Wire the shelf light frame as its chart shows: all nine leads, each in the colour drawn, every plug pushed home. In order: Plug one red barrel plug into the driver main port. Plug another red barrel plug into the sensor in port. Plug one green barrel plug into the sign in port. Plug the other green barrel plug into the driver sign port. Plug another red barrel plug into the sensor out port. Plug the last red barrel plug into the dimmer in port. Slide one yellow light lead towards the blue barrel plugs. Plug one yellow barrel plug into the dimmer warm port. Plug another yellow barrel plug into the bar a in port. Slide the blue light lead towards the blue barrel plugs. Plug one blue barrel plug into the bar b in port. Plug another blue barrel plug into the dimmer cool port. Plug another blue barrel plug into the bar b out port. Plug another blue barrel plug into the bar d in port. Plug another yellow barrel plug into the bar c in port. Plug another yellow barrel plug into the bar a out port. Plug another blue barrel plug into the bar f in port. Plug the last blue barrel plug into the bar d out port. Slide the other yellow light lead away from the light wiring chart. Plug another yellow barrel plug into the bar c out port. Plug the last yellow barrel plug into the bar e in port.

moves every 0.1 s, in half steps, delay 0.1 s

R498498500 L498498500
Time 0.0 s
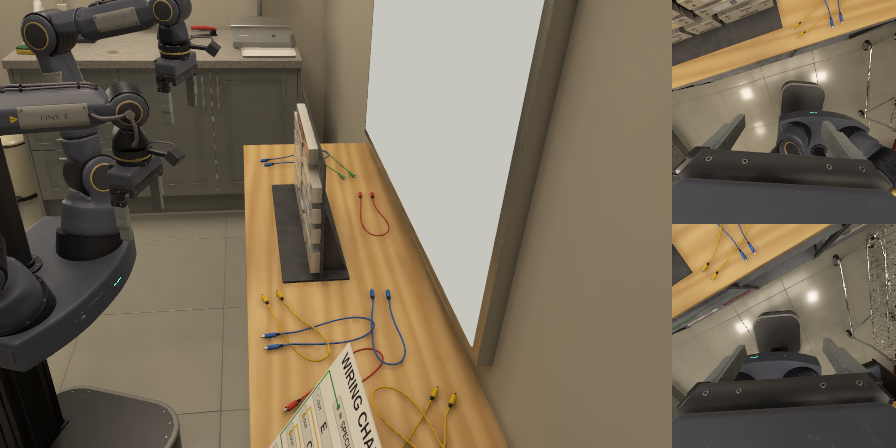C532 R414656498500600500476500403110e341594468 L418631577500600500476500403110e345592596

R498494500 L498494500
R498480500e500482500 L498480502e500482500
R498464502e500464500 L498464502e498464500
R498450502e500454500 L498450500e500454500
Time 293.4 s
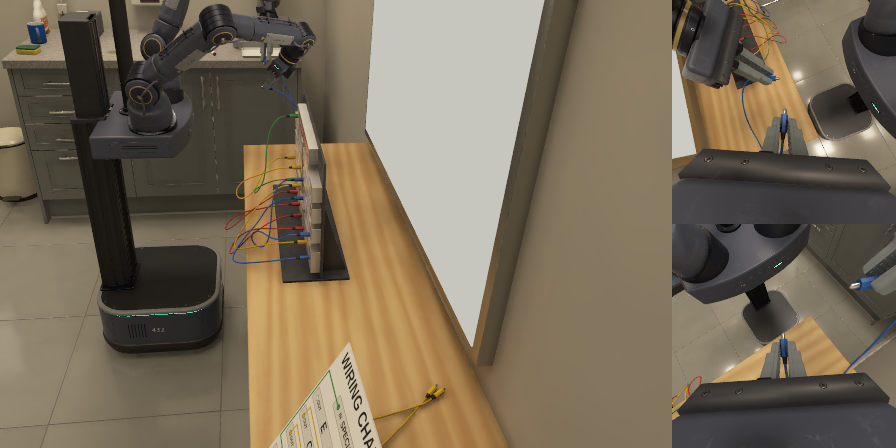C532 R451670754448581526545500590010e423606693 L449655780498583445405516528010e380583833

R480442514504560504500 L481426472499454506500
R483448512504554504500 L482438478498460504500
R487460511504540502500 L486456484498470502500
R491474507502526502500 L491470491498482500500
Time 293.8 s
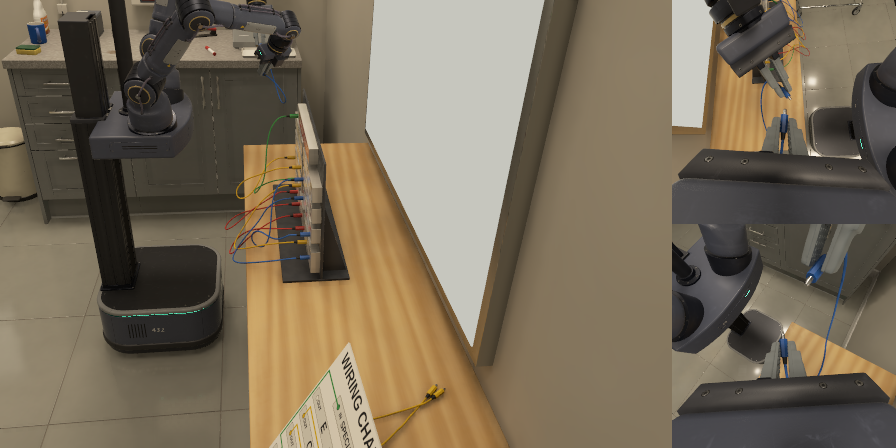C532 R448660756460579546575500566010e409596685 L445641775512583446401513499010e366578834

R496486504500512500500 L496484496500492500500
R498496500500504500500
hold
L496500500500500500500
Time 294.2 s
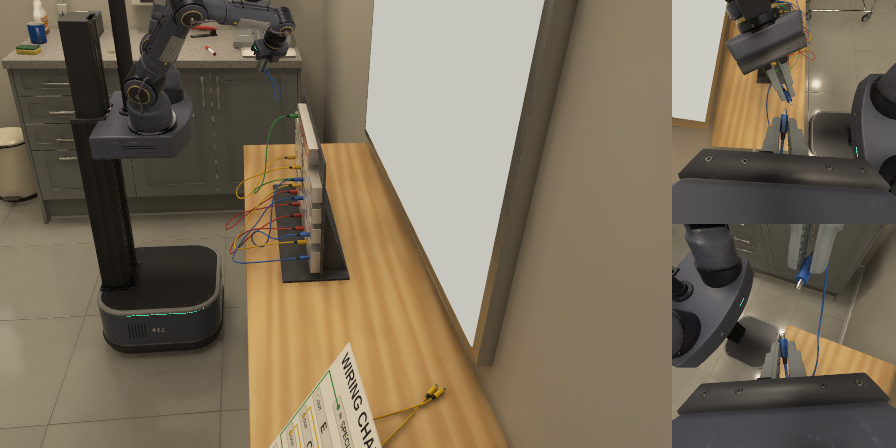C532 R447656757465578552583500556010e404593684 L445638774516583446401513491010e363578834

hold
hold
hold
hold
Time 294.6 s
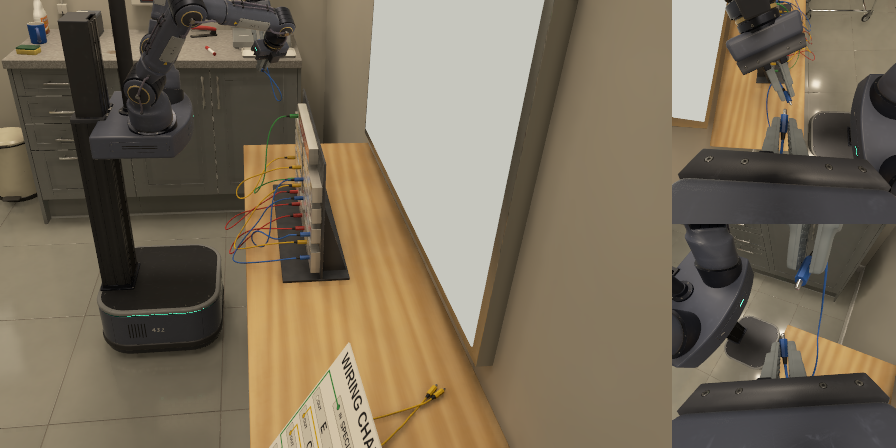C532 R447656757465578552583500556010e404593684 L445638773516583446401513490010e363578834

hold
B500498500
B499494500
B497486500
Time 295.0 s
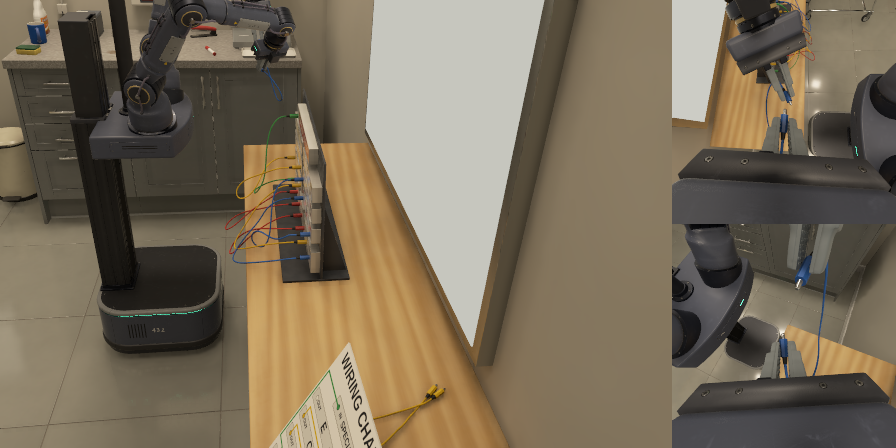C532 R447656757465578551583500556010e404593684 L445638773516583446401513491010e363578834

L496498498 B495478500
B493471500
B492464501
B491457501
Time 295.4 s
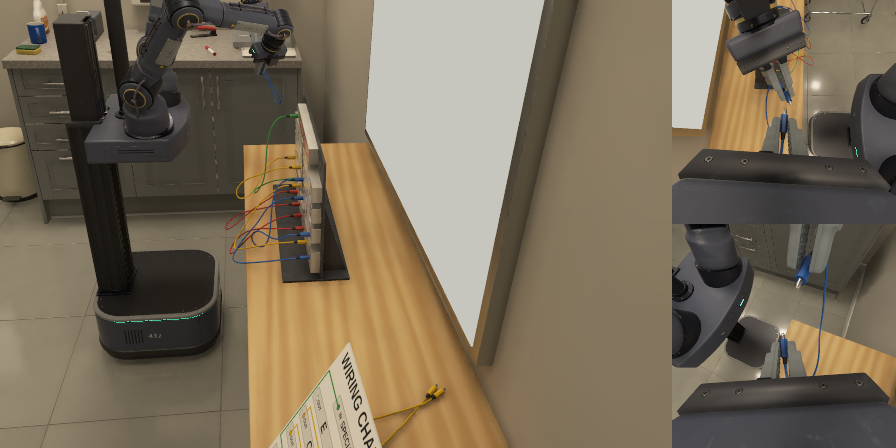C532 R446656747465578551583500556010e403593675 L443638763516583446401513491010e362578826

B489451500
B488447500
R496498498 B487442501
B486438501
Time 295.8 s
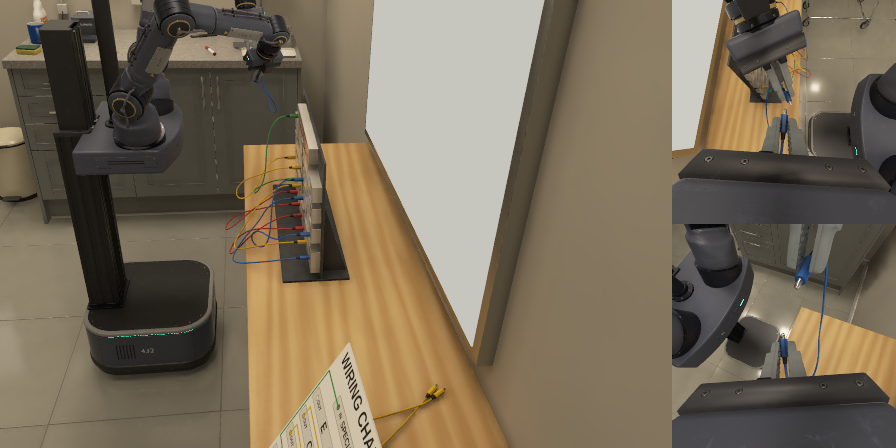C532 R443656725465578551583500556010e401593655 L441638741516583446401513490010e360578805

B486435501
B485431500
B484429500
B484428501
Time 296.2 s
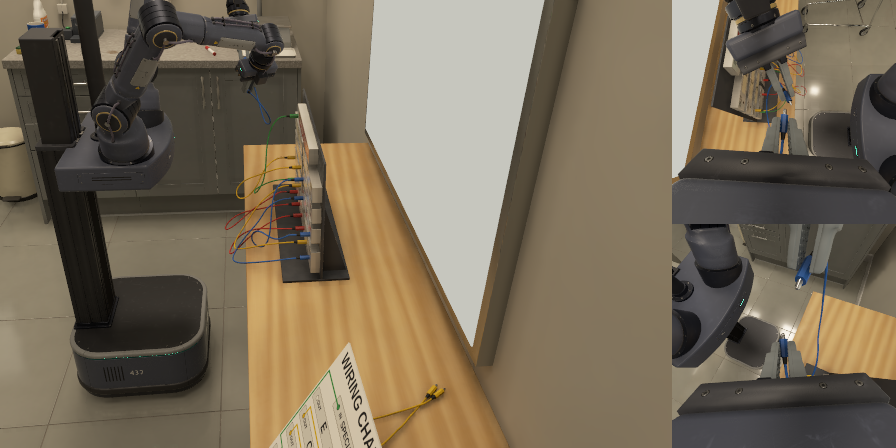C532 R441656696465578551582500557010e398593627 L438638712516583446401513490010e357578777

B484429501
B484429501
B485430500
B486433500
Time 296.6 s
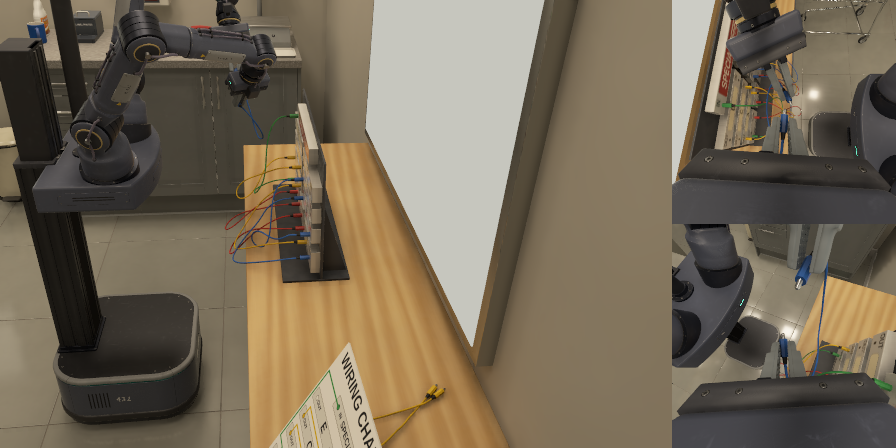C532 R438656665465578551582500557010e395593596 L435638681516583447401513490010e354578746

B486437501
B486439501
B488444500
B489451500
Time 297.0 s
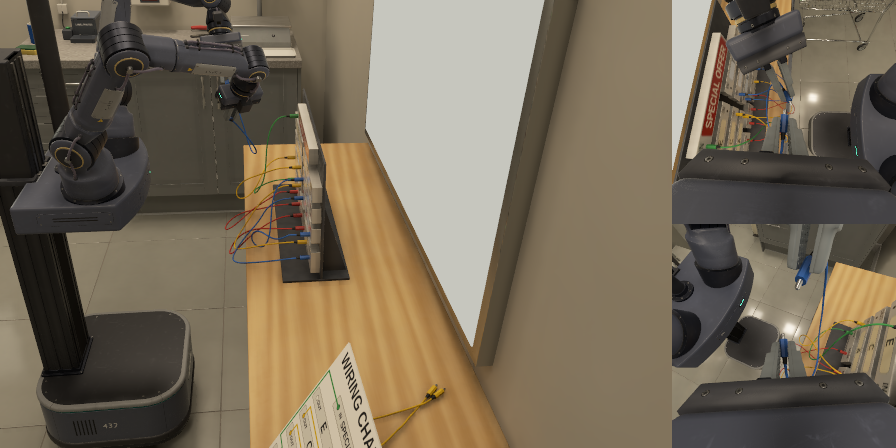C532 R435656638465578551582500557010e393593568 L433638654516583447401513490010e351578717

B490456501
B492462501
B494469500
B495476500
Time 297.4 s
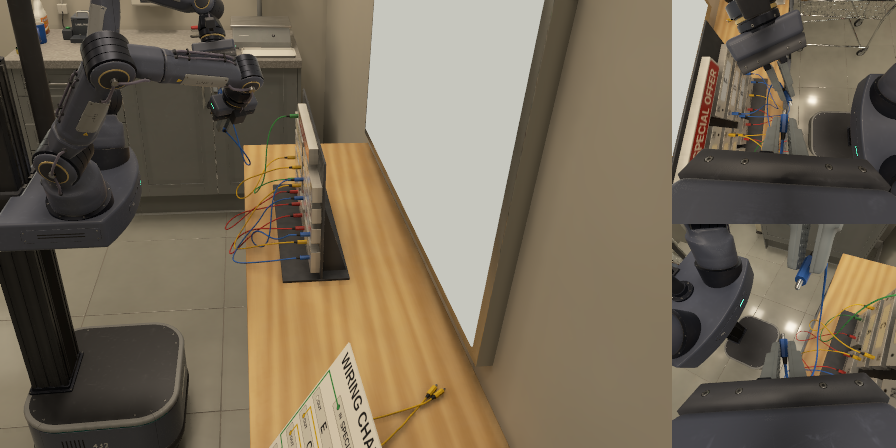C532 R433656619465578551582500557010e391593548 L431638636516583447401513490010e349578698

B496484500
B498491500
hold
hold
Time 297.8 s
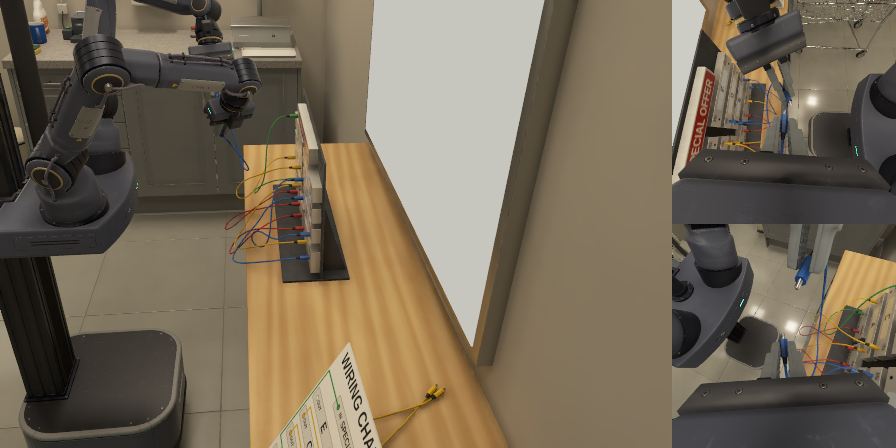C532 R433656613465578551582500557010e391593540 L430638630516583447401513490010e348578690

hold
hold
hold
hold
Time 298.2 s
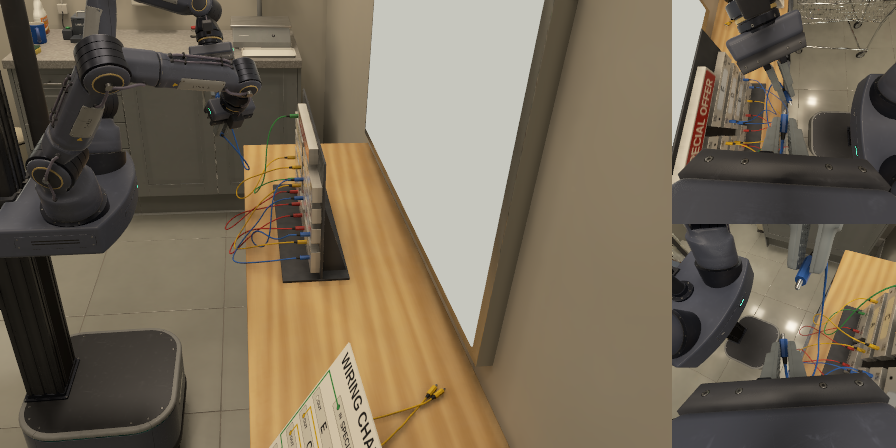C532 R433656614465578551582500557010e391593540 L430638630516583447401513490010e349578690

hold
hold
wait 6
R505506494500512500500 L504506500500492500500
R514514485498526500500 L512516499500480502500
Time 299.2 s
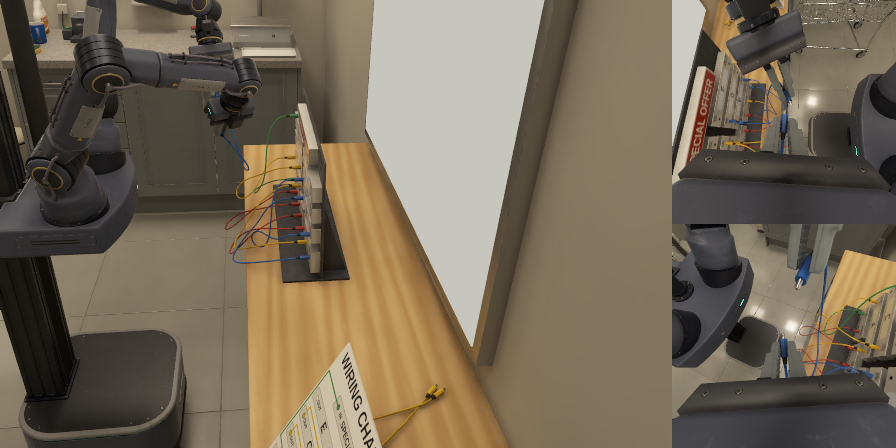C532 R433656614465578551582500557010e391593540 L430638630516583447401513490010e349578690

R521522474498542498500 L520526498500468502500
R530530467496556498500 L529534497498456502500
R534534464496562498500 L532538498498450502500
R537536462496564500500 L534542498498446504500
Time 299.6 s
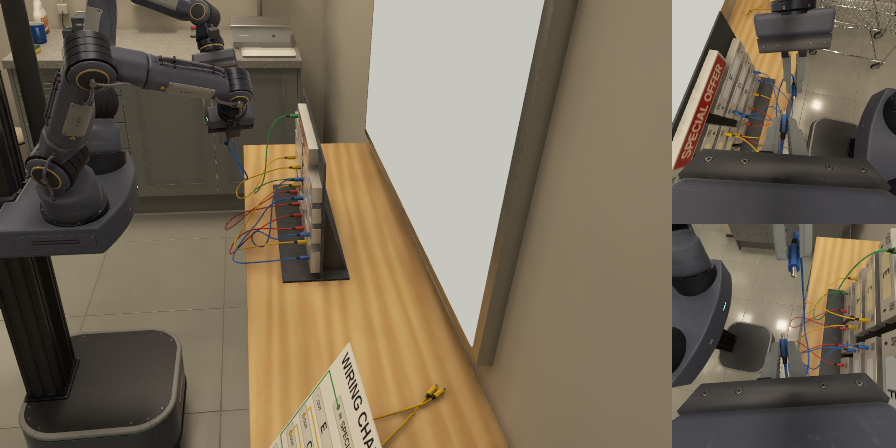C532 R438661609481579558595500532010e385590538 L435643630526583451406511468010e349577689

R537536462496566500500 L536544500496446504500
R536536464496566500500 L536544500496446502500
R536534464496566500500 L536544500496444502500
R535534462496564500500 L534542498498446502500
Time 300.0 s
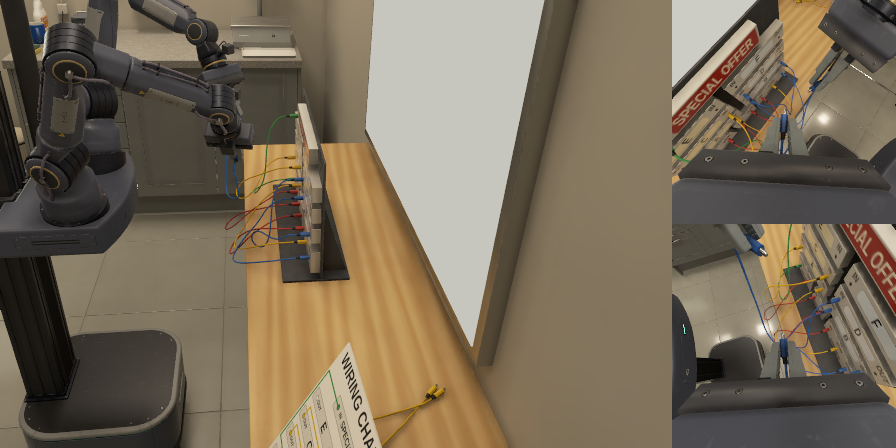C532 R446669601510581558599500483010e377587537 L443653629542583462425507434010e352577683

R535536462496564502500 L534544498498446502500
R537536462496564502500 L536544498496444502500
R537536462496566502500 L536544500494444499500
R535534462496564504500 L536542500496446500500
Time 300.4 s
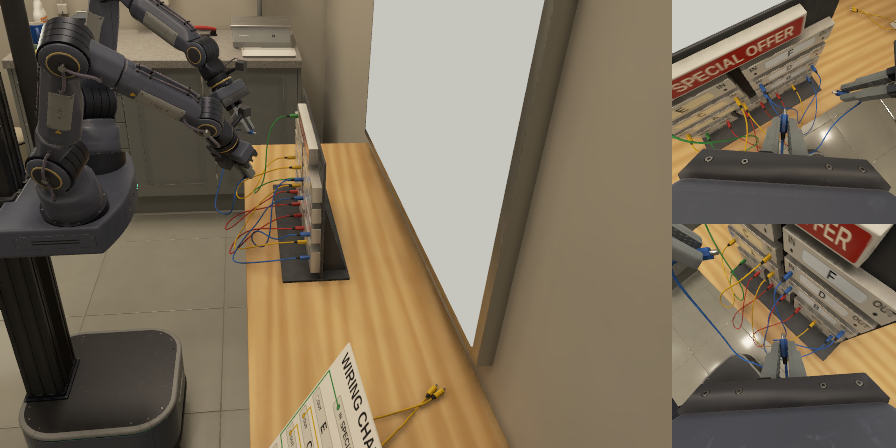C532 R455677593534582545580500440010e376585539 L452662629552583479457504410010e357577669

R535536462496566504500 L538544500496444500500e520526379
R536538464498566504500 L540544501496448498500e524536382
R540538464498564504500 L546544503496458498500e533544405
R548540467498558502500 L552544506496468498500e546548431
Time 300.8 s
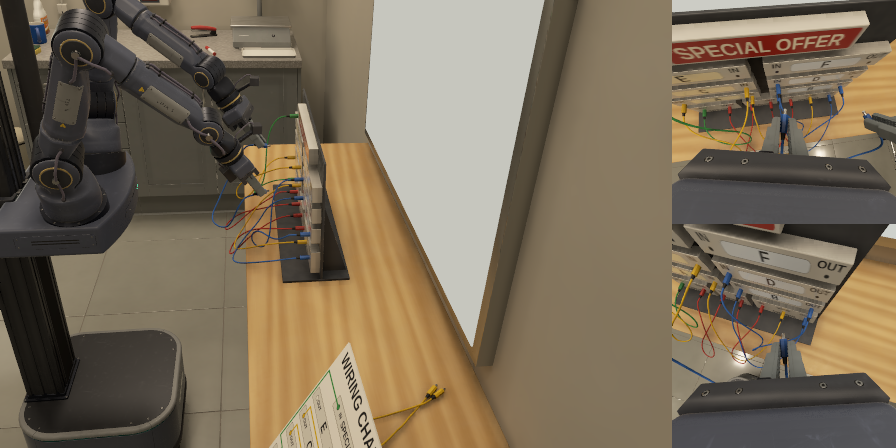C532 R463686585548584524543501410010e380583551 L460672629557582499496502400010e362582645

R559542481498542502500 L553538508498480500500
R565540493498524502500 L549530508
R554532500498510500500 L538520504
R540520503 L528510503
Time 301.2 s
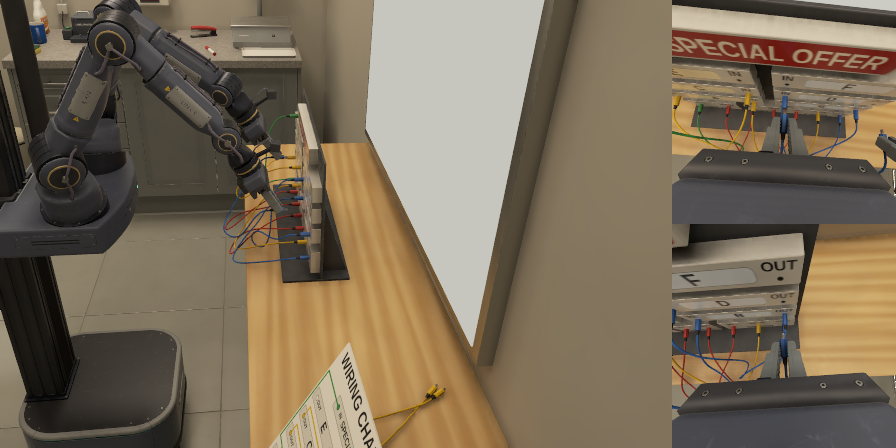C532 R475694580551586507513500401010e391587567 L472680630557582507512500401010e372591636

R528508503 L520502502
R524502505500500500500 L518502504
R514502504
L502498502
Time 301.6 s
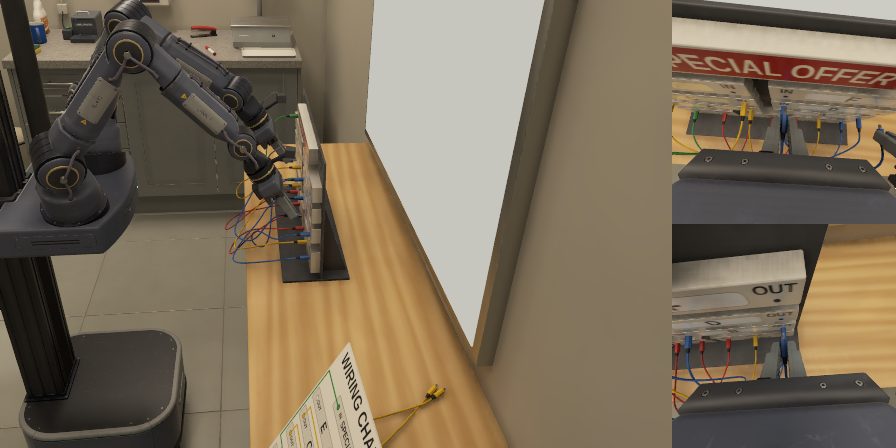C532 R483698581552585506511500401010e398591569 L477682630557582507511500401010e377594636

hold
hold
hold
hold
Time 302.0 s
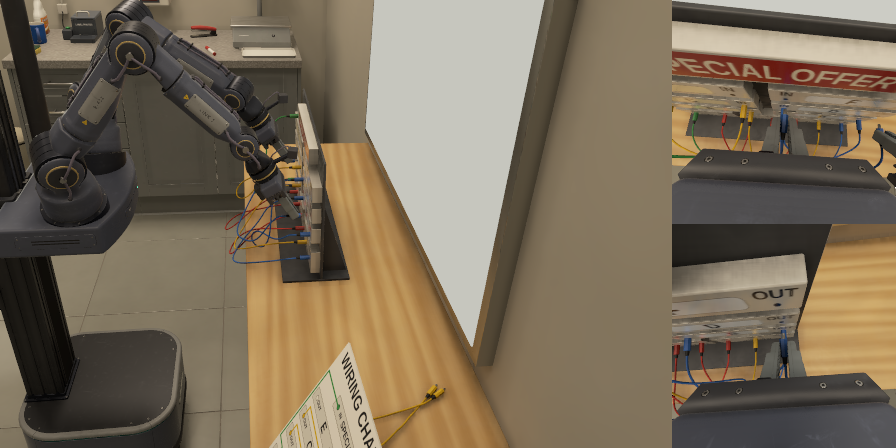C532 R483698581552585506511500401010e398592569 L478682630557582507511500401010e377594636

hold
hold
R506496503 L506498503
R516496504 L514498502500498498500
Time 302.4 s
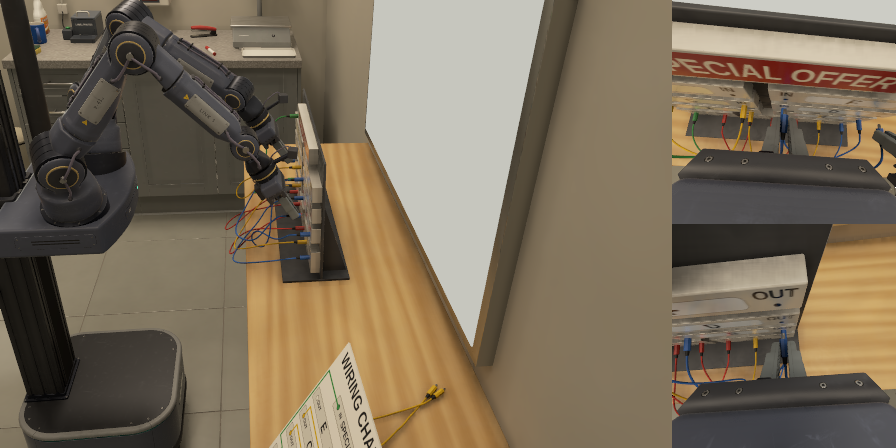C532 R483698581552585506512500401010e398592569 L478682630557582507511500401010e377594636

R518498502 L518500502
R516498502 L516498504500498500500
R514496502 L514498504
R510496503 L514498504
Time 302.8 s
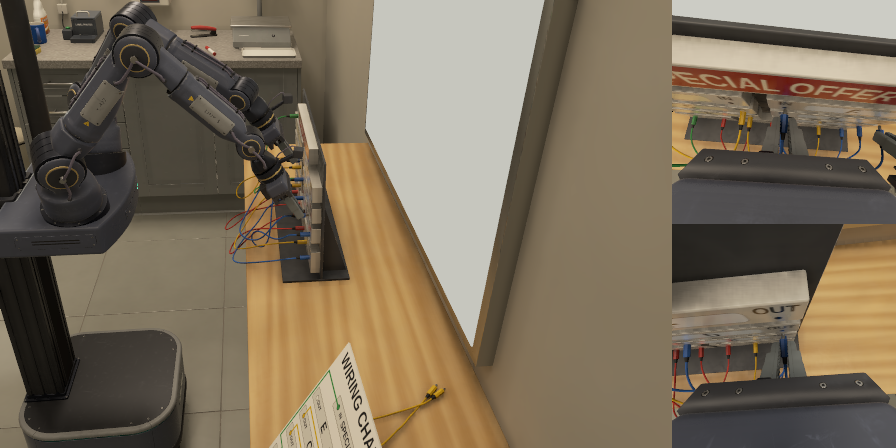C532 R487698581552585506512500401010e400593569 L482682631557582508513500401010e380596636

R510498501 L516496502
L518496502
R508498501 L522496503
R508496501 L524494505
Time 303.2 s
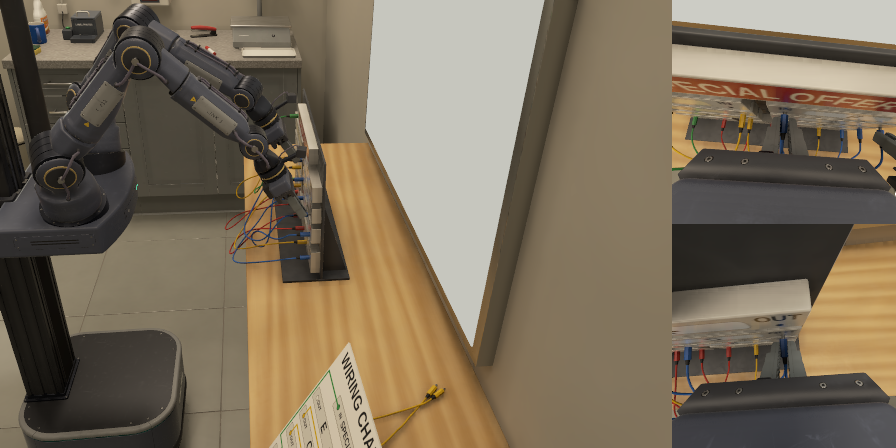C532 R488697581551586506512500401010e401594569 L483682631555583508513501401010e382597637

R512496501 L518494502
R516496502
R518496502 L512494501
R520494502 L506496501
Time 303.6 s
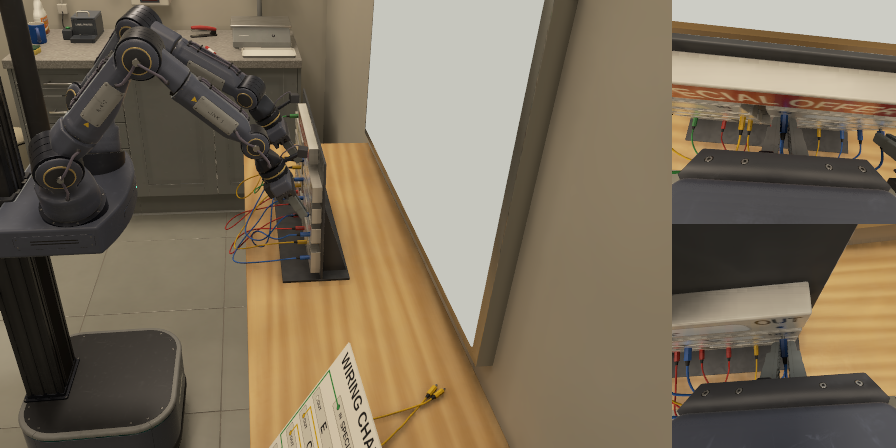C532 R489697581550586506512500401010e402595570 L484682631555583508513501401010e383598637

R522494503 L504496500
R518494502
L504496500
hold
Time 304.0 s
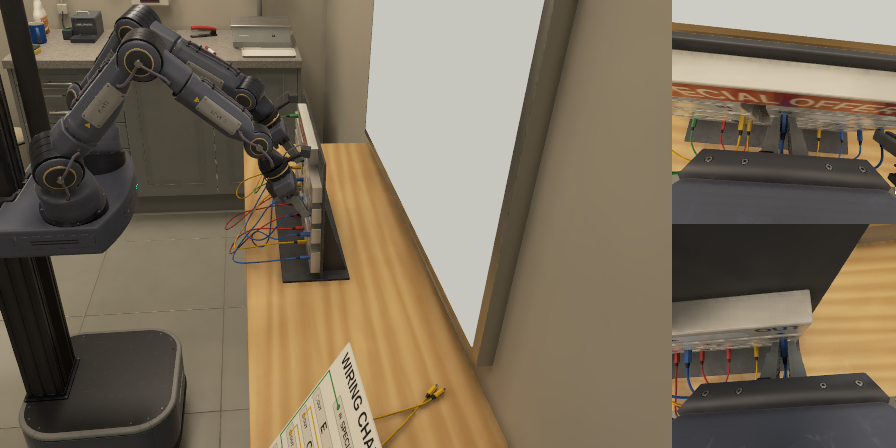C532 R490697582549587506512500401010e403595570 L484682631556583508513500401010e383598637

hold
R512496501501500494500 L502496500
R506496501500500496500 L500496500500500498500
R500498500500500498500 L498498500
R496498500500500500500 L494498499500500500500
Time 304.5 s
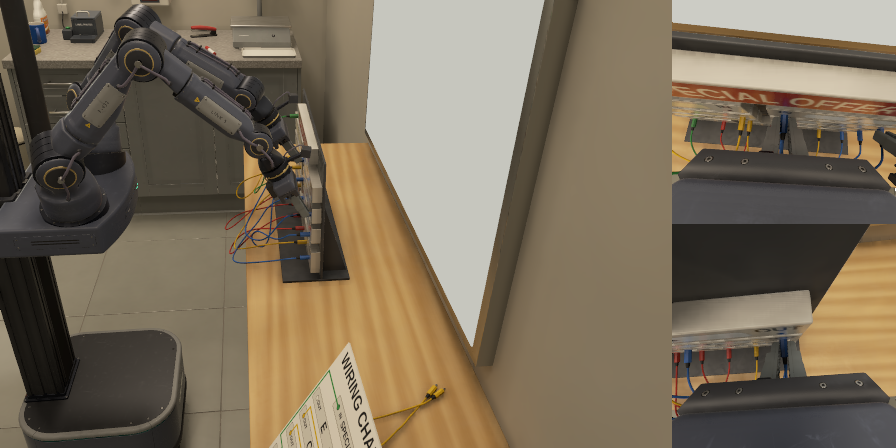C532 R490697582549587506512500401010e402595569 L484682631556582508513500401010e382598637

R494498499
hold
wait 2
R496498500500500500520 L496498502500500500519
hold
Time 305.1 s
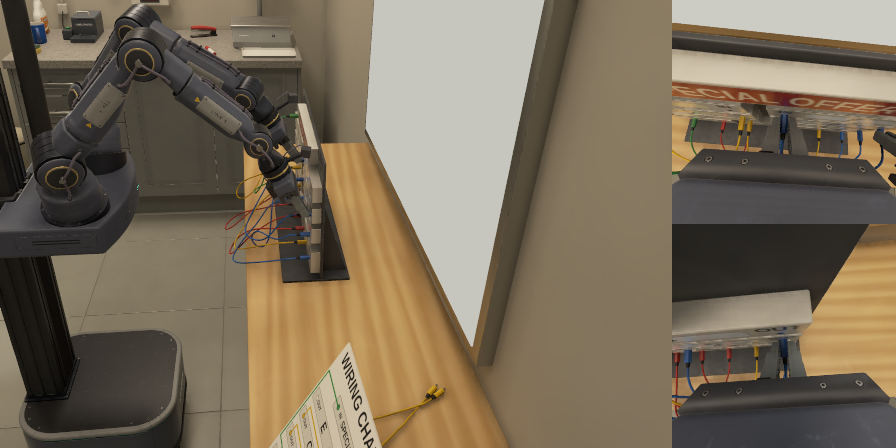C532 R490697582549587506512500401010e402595569 L484682631556582508513500401010e382597637

R494498499
hold
hold
hold
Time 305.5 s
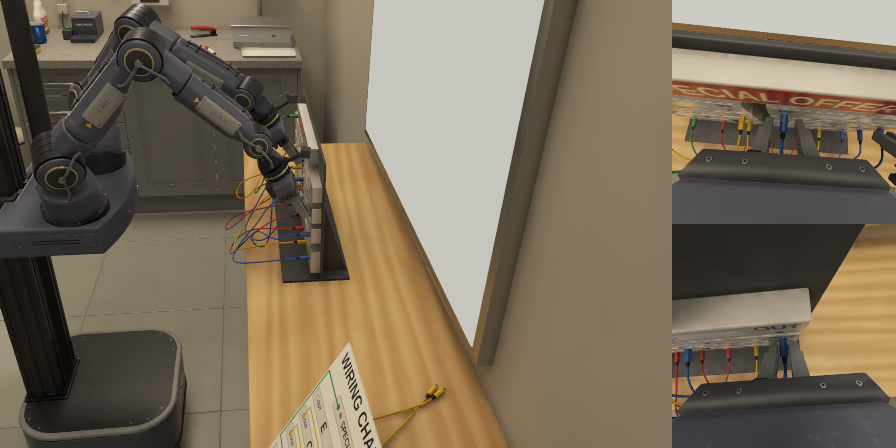C532 R490697581549587506512500401023e402595569 L484682631556582508513501401029e382597637

R496498502 L496498502
R484490500 L484490500
R468478498 L470482499
R456470497 L460474497
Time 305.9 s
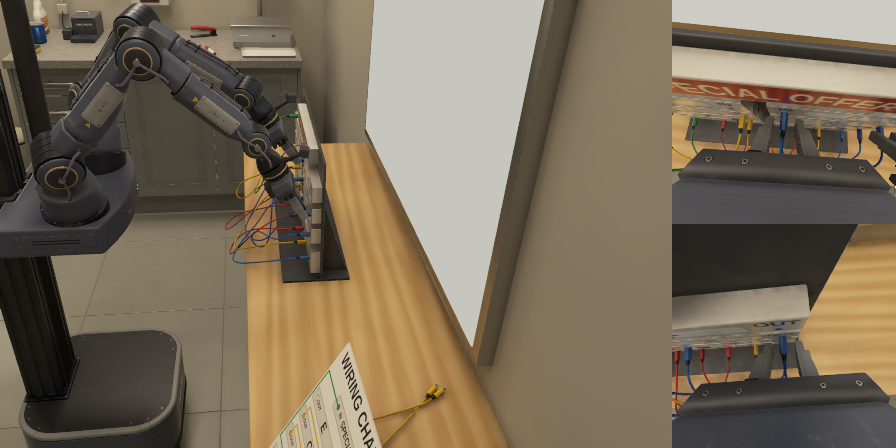C532 R488697581549587506512500401030e401594569 L483682631556583508513501401029e381596637

R450464496 L454468497
R434450492500502500500 L442456495
R423436483500506502500 L428448496
R443436453500526502500 L416454516500504502500
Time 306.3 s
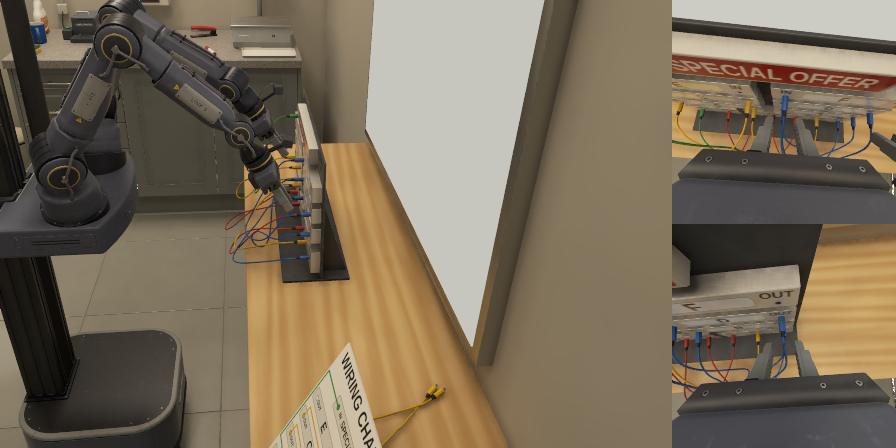C532 R477689580549587506511500401030e390586567 L473675630556582508513500401029e371590637

R473444420500546504500 L411466540500508502500
R499456403499556506500 L416488565500510504500
R512462395500560504500 L422506580499514506500
R516464393500562504500 L423514588499516506500
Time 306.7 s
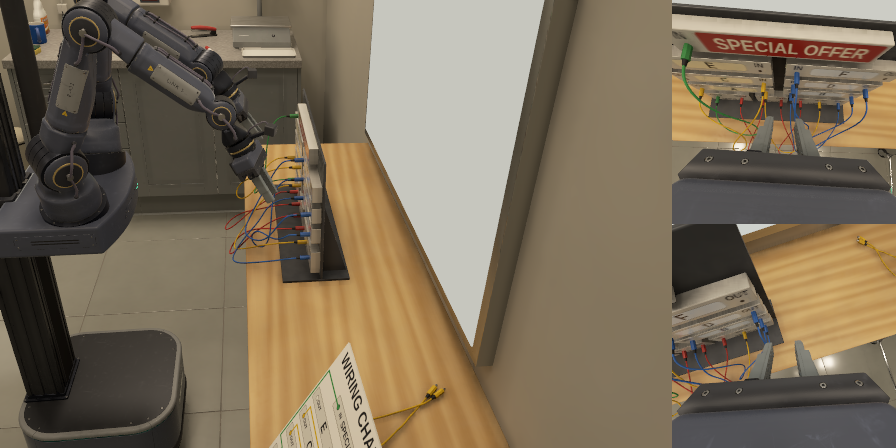C532 R470677565547588493484501401030e379580567 L455668637556583505508500400029e356580647

R514464395500562504500 L421512590501514506500
R511466403502558504500 L426510580502514504500
R511470409502554502500 L435510571502512504500
R508478432500540500500e532518516 L454508553500508504500
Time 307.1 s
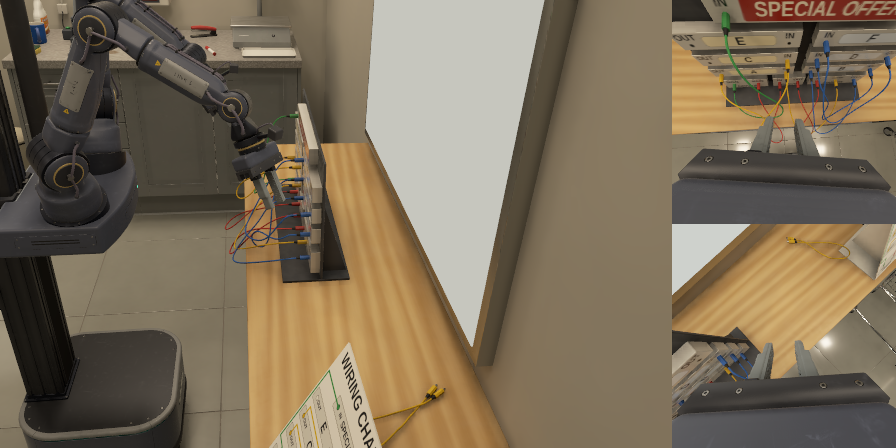C532 R474670543537590475443500418030e383582571 L439671654553585498497500400029e346575668

R505486458500524500500 L470504533500506502500
R500492480500512500500 L484502516
hold
R498498500 L498498500
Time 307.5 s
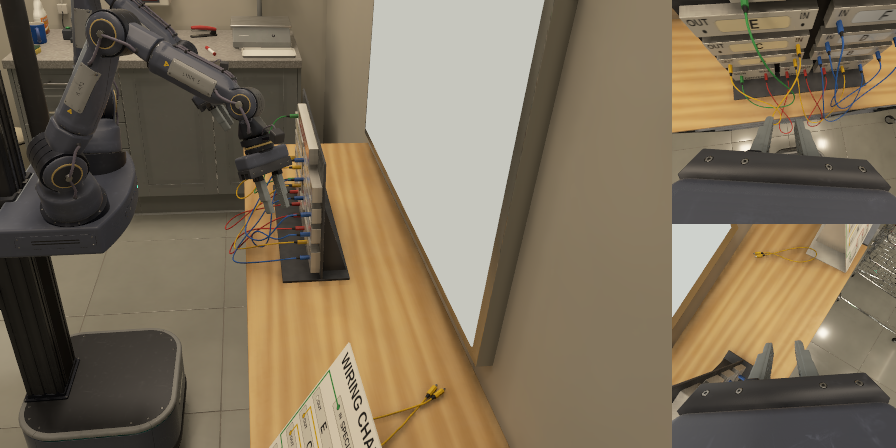C532 R476667532530590468426500432030e388585572 L432672662551586495491500400029e341575678

hold
hold
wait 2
L500498500
hold
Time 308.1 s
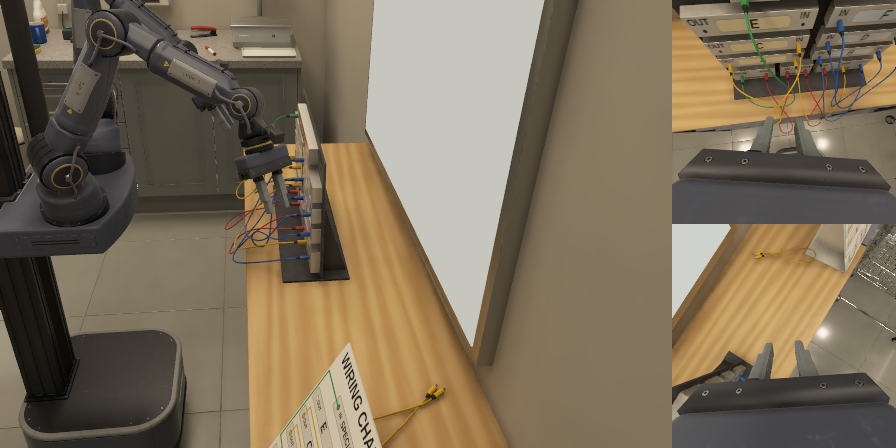C532 R476667532530590468427500432030e388585572 L432672662551586496492500400029e341575678

hold
hold
B501498500
B504491500
B509480500
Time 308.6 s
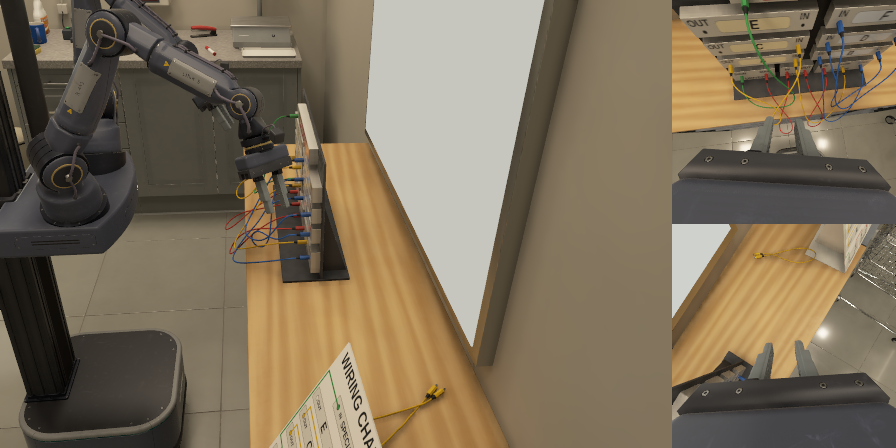C532 R476667532530590468427500432030e388585572 L433672662551586496492500400029e341575678

B515470500
B519461500
B523454500
B526447500
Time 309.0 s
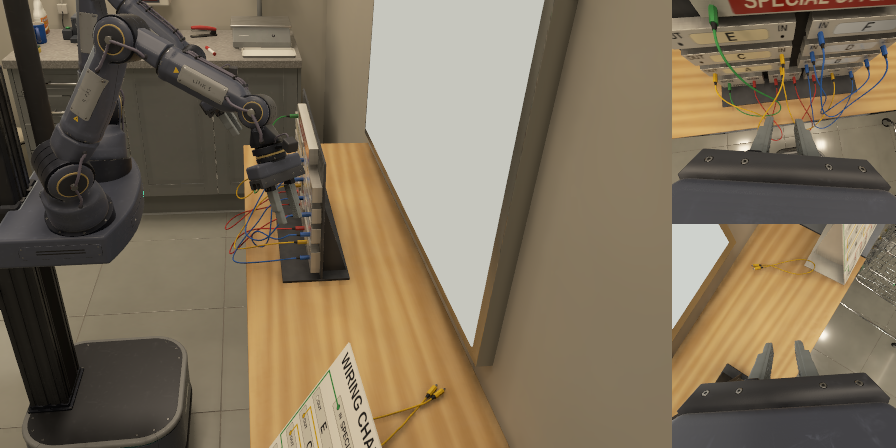C532 R485667519530590468427500432030e396585561 L441672649551586496492500400029e348575667

B528443499
B529440499
B530439500
B529441500
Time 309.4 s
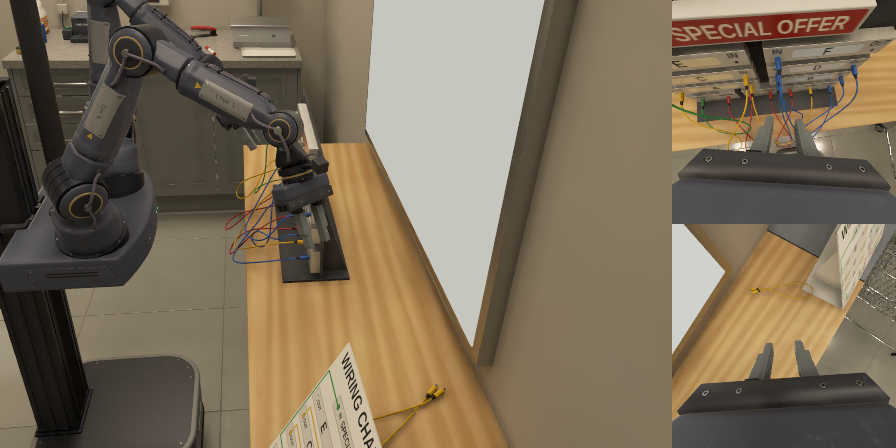C532 R500667496530590468426500432030e410585539 L456672626551586496492500400029e363575644

B528442500
B526446500
B522454500
L493498505500500500500 B519460500
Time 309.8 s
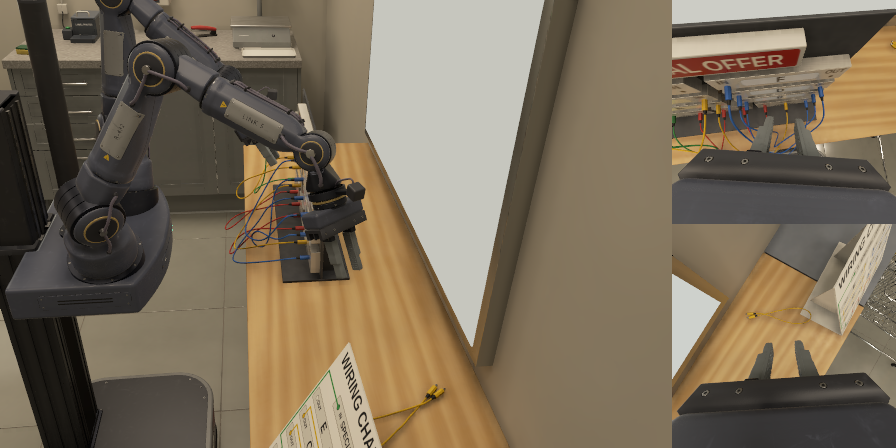C532 R514667473530590468426500432030e425585516 L471672603551586496492500400029e377575622

B514471500
B511479500
B505489499
hold
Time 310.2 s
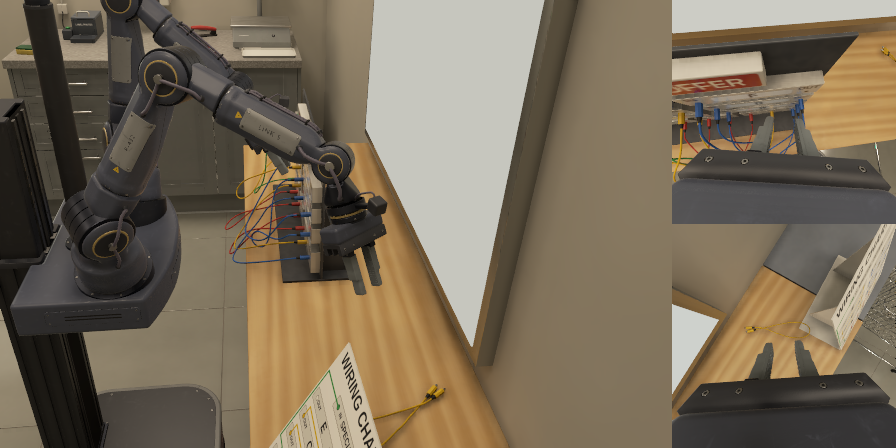C532 R521667463530590468426500432030e433585504 L478672593551586496492500400029e385575609

L496498504
hold
hold
hold
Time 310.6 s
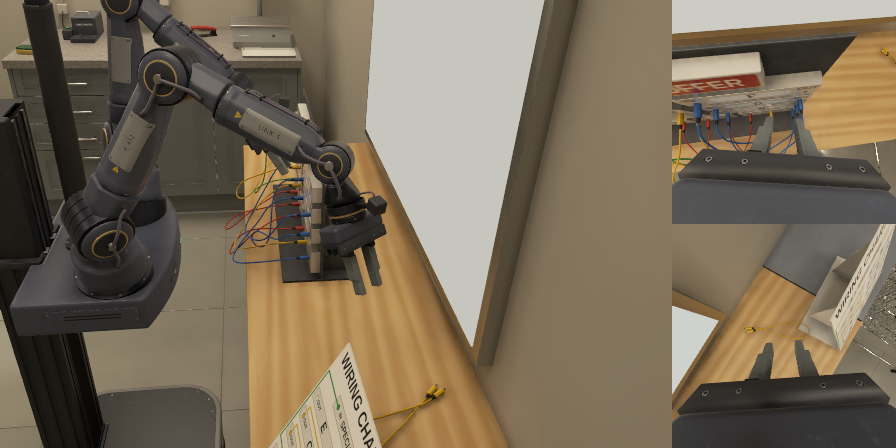C532 R521667463530590468426500432030e433585503 L477672593551586496491500400029e386575608

hold
hold
R496514498500510500500 L498500504
R495532493502522500500 L497502508
R493554487502538502500 L497502512500502500500
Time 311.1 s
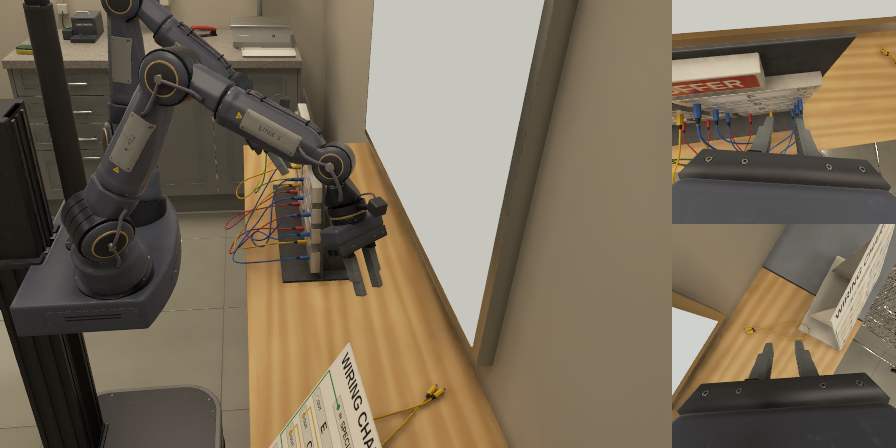C532 R520668462529590467425500434030e434586503 L478672593551586496491500400029e386575608

R490568483502550502500 L496502516
R488580483502556500500 L496504520500502502500
R488586483504560500500 L496504522500504502500
R488586483504560500500 L495504524
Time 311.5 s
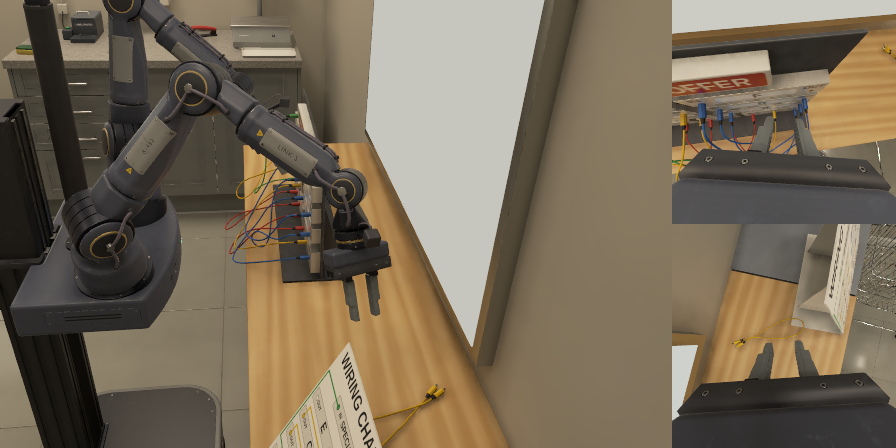C532 R519682459516591461407500463030e445594510 L477673596550586495490500400029e386575611

R488584481504558500500 L495506526500504500500
R488584483504558500500 L495506526500504502500
R488586483504560498500 L493506525500504502500
R488586483504560498500 L496506522502504500500
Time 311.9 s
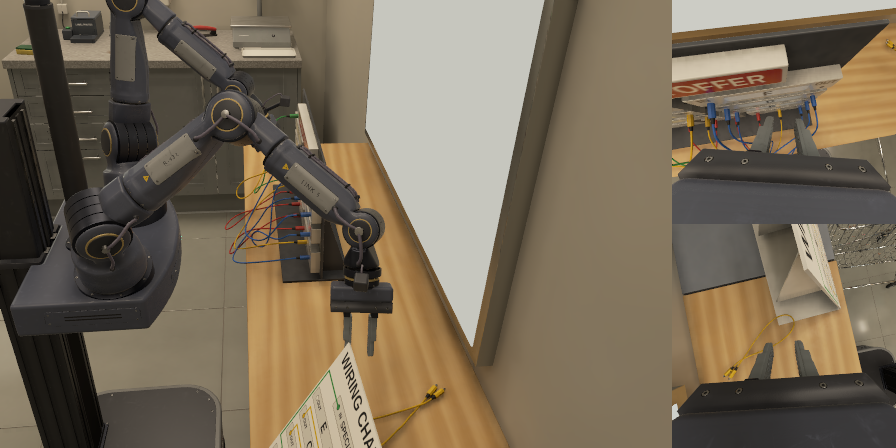C532 R517698455499592460400500501030e459610513 L477674601550587494487500401029e386575615

R488584483504558498500 L496504520
R490578485504554498500 L496502514500502502500
R489570487502550496500 L495502511
R491556489502538498500 L497500510
